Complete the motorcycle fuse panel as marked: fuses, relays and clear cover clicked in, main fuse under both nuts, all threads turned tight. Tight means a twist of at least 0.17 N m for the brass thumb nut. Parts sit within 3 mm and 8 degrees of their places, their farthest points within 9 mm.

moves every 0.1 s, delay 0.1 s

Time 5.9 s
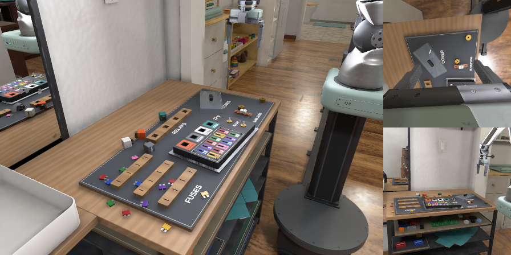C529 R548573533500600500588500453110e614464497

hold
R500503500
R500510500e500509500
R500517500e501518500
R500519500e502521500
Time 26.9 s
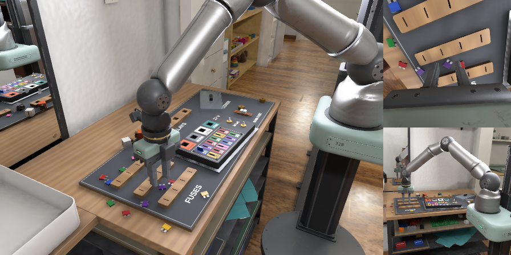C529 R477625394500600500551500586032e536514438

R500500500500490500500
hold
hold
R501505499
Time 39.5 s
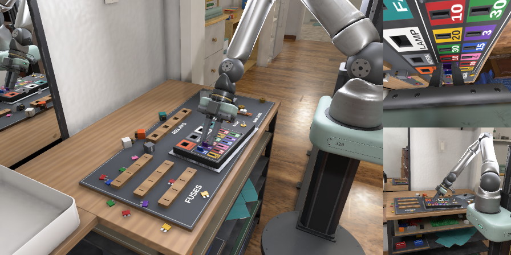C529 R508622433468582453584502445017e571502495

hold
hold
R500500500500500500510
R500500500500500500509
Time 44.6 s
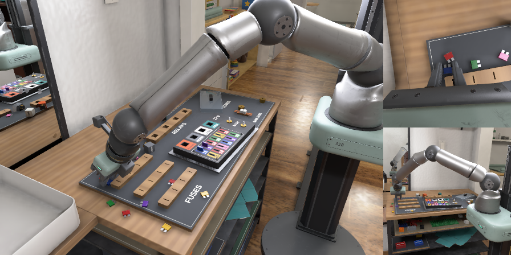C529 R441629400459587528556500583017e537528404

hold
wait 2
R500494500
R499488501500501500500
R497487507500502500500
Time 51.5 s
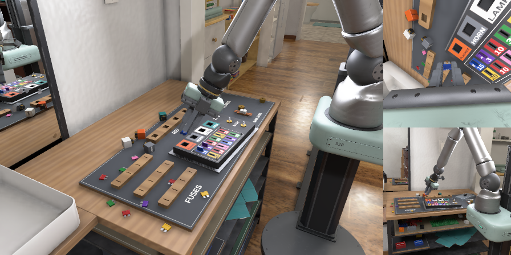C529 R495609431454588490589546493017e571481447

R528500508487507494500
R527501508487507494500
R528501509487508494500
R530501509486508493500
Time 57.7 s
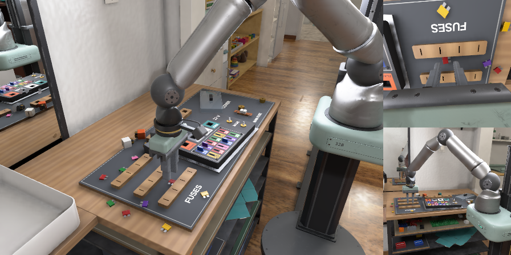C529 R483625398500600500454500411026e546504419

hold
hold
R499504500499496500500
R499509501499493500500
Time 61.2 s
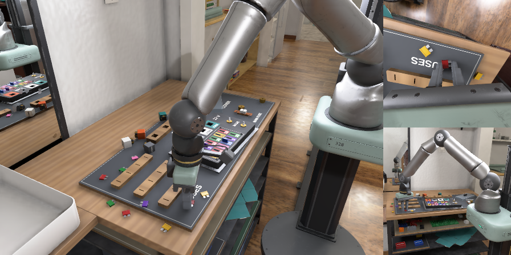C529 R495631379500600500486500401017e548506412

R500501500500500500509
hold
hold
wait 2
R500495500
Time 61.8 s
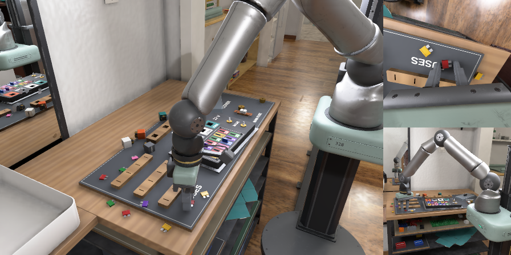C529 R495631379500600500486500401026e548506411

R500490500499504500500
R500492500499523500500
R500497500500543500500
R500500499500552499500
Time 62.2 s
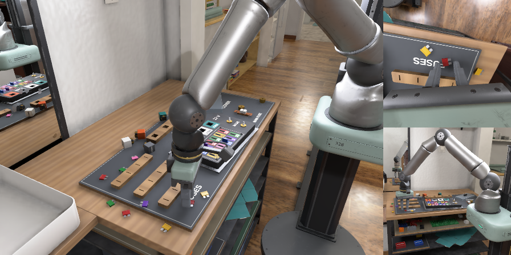C529 R495628379500600499462499408026e550504409

R500500500500554499500
R500500500500554499500
R500499500499550500500
R499496501495533500500
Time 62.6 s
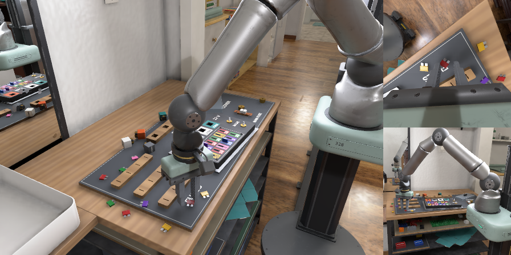C529 R495628378500600499406500465026e554504401

R500494500489514501500
R501496501485507501500
R501499501483506501500
R501500501482505501500
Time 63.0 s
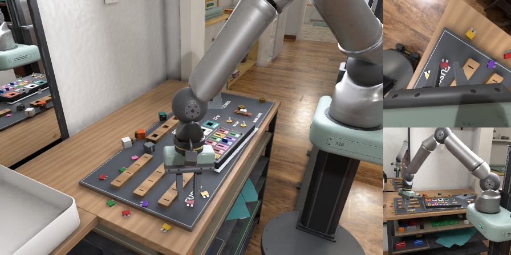C529 R495626379498598481401496490026e552500413

R501500501482505501500
R501500500482506500500e483505556
R502500501482506499500
R502500501482505499500
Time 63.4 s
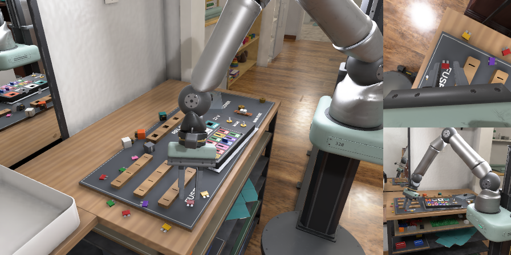C529 R496626379494590456400493501026e545502437

R501500500481505499500
R501500501481505499500
R501500501482505498500
R501500500483504498500
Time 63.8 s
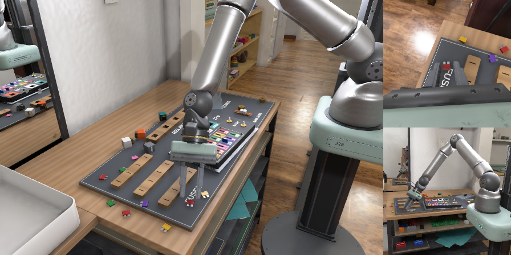C529 R497626379490574434401496510026e540514464

R500500500486503499500
R500500500492502499500
hold
hold
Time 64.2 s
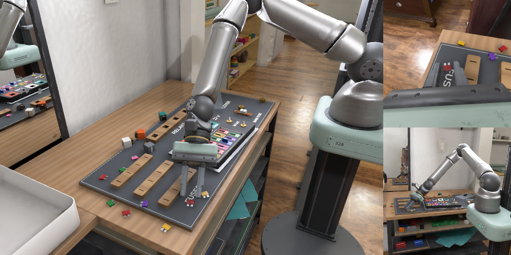C529 R497626379489563423401500515026e539524476

hold
R500504501
R500507501
R500507501
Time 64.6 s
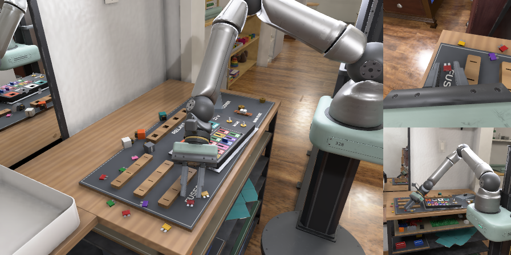C529 R497627380489563423401500515026e539525476

R500505500
R500503500
hold
hold
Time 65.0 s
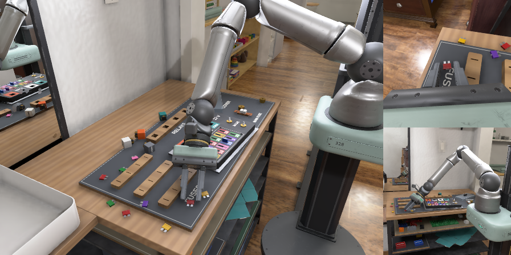C529 R497629380489562423401500515026e538526477

R500502500500500500473
hold
hold
hold
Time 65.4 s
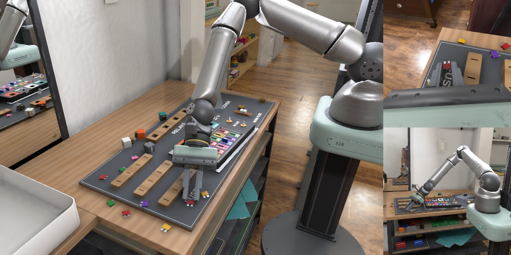C529 R497629380489562422401500515017e539527477

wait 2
R500496500505500497500
R501488501510501495500
R502478504514501494500
R504473512516502492500
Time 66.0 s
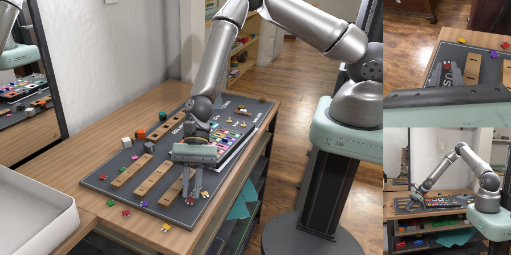C529 R497625380491570429401504516017e542511462

R506470519517503491500
R509471527517503492500
R511478535517503492500
R513485540518503492500e525477477
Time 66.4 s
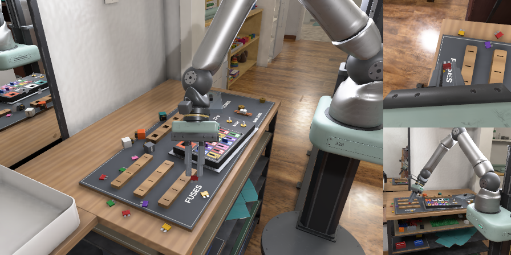C529 R501612392499587451403512523017e556491441

R514492542518503492500
R515496543518503492500
R514499542518503492500
R514500542518503493500
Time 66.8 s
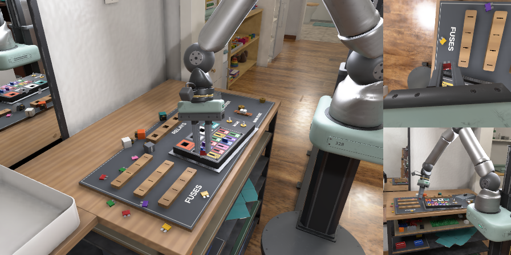C529 R506609408507596472406516530017e563486434

R514501542519503493500
R514501542519504493500
R514501542518504494500
R515501543518503494500
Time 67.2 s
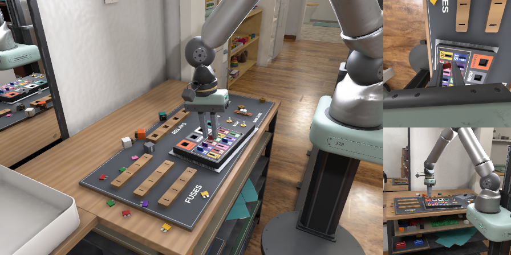C529 R513609429517598501410515541017e565485428

R515502542519503494500e498504490
R513503541519503495500
R512505537519503495500
R511508531519503495500
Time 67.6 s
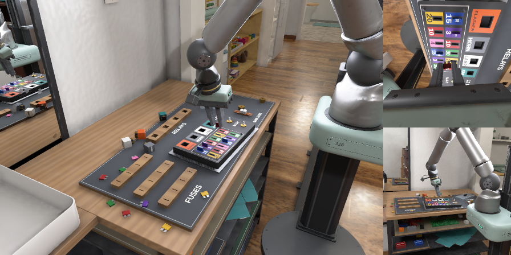C529 R518609444525594524413510548017e563487423

R508515523519503496500
R505520515518503497500
R502518507515502497500
R501512502510501498500
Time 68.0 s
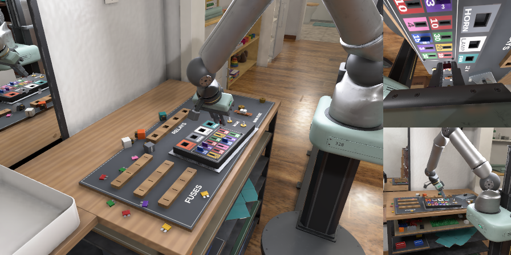C529 R522616453532582547416502554017e555497412

R501506500505500499500
R500503500
hold
hold
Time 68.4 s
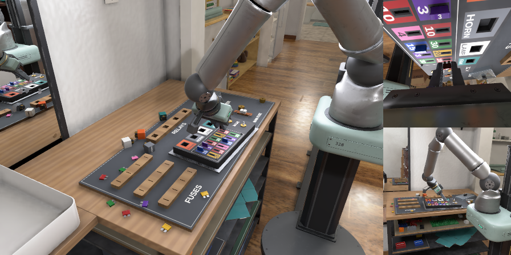C529 R522619453533578553416499554017e554500409

R500501500
R500503500
R500504500
R500505500
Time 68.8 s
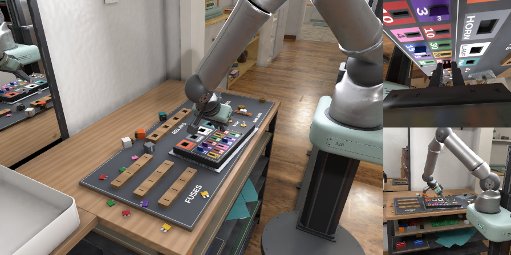C529 R522620453533578552416499554017e554500409

R500507500
R500509500
R500511500
R500512500
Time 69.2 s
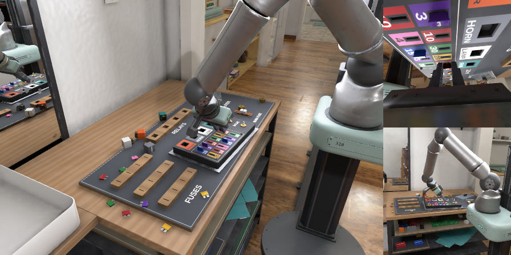C529 R522621453534578553416499555017e552502408

R500511500
R500510500
R500505500
R500500500e502494508
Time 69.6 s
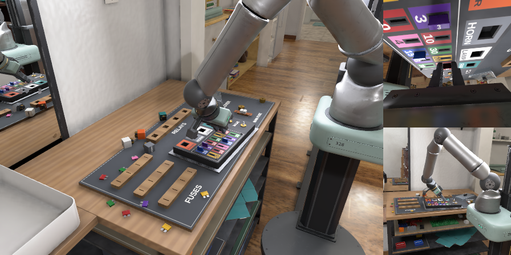C529 R522621453534577554416499555017e552502407

R500499500
hold
hold
R500499500500500500510
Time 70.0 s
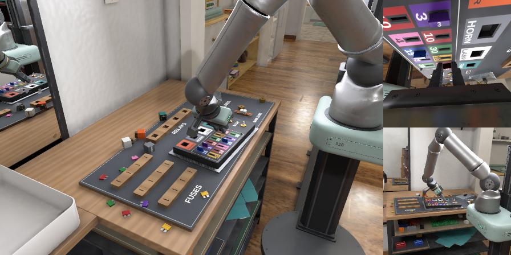C529 R522621453533579552416499554017e553501409

R500499500500500500509
hold
hold
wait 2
R500493500495499499500
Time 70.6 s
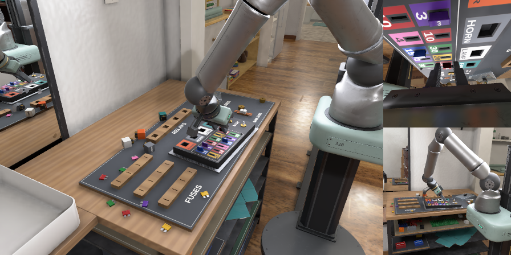C529 R522621453533579552416500554026e553501409

R500485499490498498500
R499480497487496497500
R498480491484495497500
R497486486483495497500
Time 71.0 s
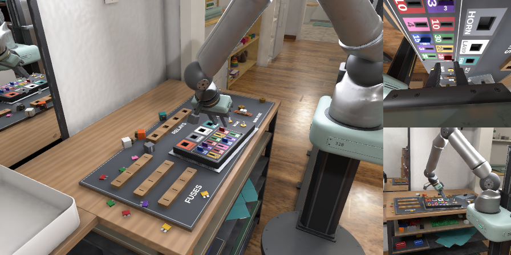C529 R521613451534586538413512548026e558492419

R496493481482494497500
R493497475482494498500
R493499472483494498500
R493500470483494498500
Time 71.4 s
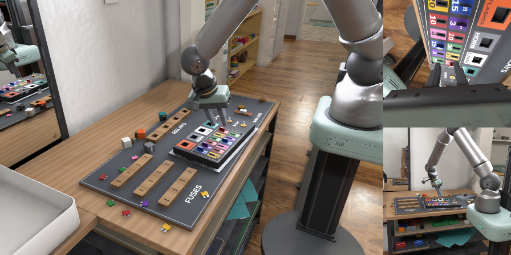C529 R519611441534592517410527535026e559489427

R493500470482495499500
R493500471482495500500
R493500471482494500500
R493500471482494500500e494503517
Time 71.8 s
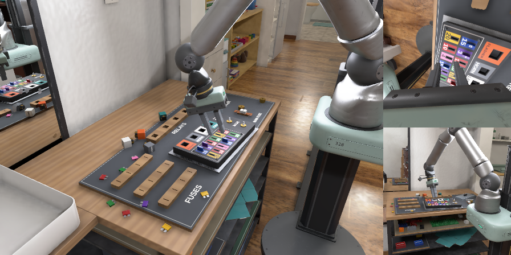C529 R515611426534594492408535516026e557490433

R493500470482494501500e493504517
R493501470482494502500
R493501470483494502500
R493500471483495502500
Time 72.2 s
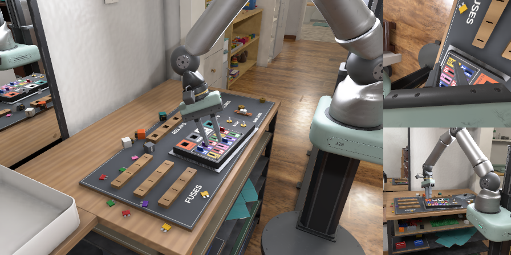C529 R512611414534590473406535500026e554492439

R493500471482495503500
R493500471482495504500
R493500471482495504500
R493501470482495504500
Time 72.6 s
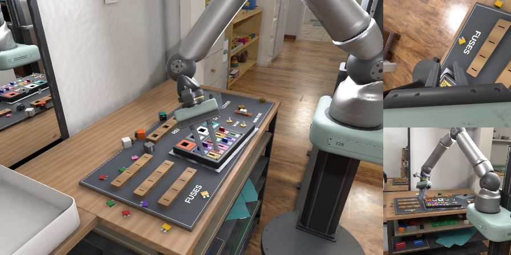C529 R509611401532582452405527483026e550497445

R493504471483495504500
R494509474483496505500e484522520
R495514479482497505500
R496518485482497505500
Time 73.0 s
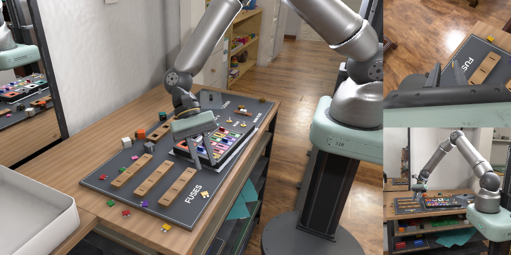C529 R506615390530569434405514471026e543506453

R497521489484497506500
R499518495487497505500
R500512499491498504500
R500506500495500502500
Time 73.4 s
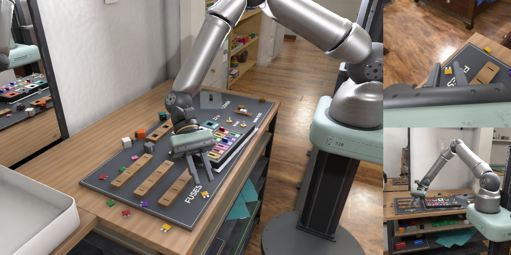C529 R505622387529557423406500465026e537518461

hold
hold
hold
R500506501
R501511501
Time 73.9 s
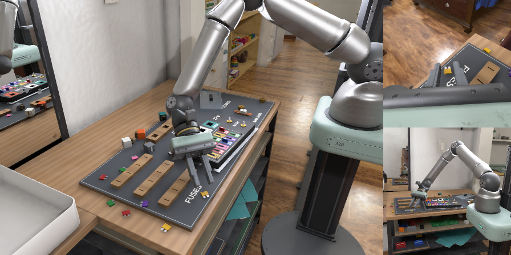C529 R505623387528556422406500466026e537520462

R501512500
R500510500
R500508500
R500506500
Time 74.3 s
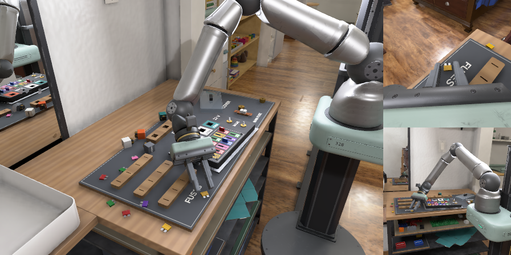C529 R505628387528556422406500466026e535523463

R500503500
hold
hold
R501502499
hold
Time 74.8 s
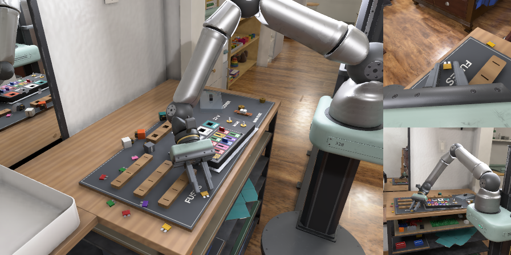C529 R506628387528555422406500466026e535524463

hold
hold
R500502500501500500474
hold
hold
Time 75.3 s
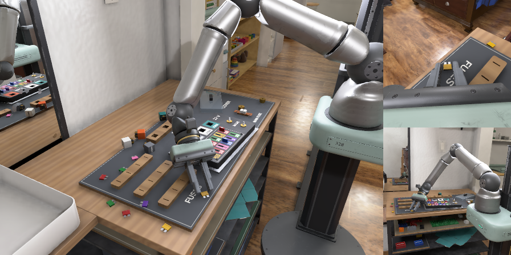C529 R506628387528556422406500466017e535524462

hold
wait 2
R500495500505501499500
R500487500510502497500
R502478502514502495500
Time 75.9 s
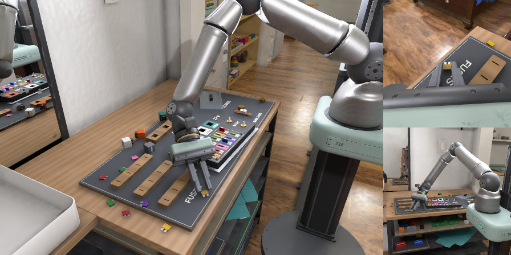C529 R506626387529560426406505467017e536518459

R502474508517503494500
R503472515518504494500
R504474520518505494500
R505481525517505495500
